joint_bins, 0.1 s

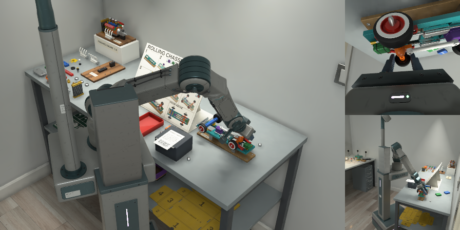R joints 134 56 39 112 150 5 161, 29 -576 75, 35 -55 -76, 90 43 10, 42. Torso joints 579. Base. Camera -1190 162 1134, 78 -26 -57, -32 -95 0

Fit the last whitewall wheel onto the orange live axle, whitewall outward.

128 128 128 128 128 128 128 133 128 128 128 128
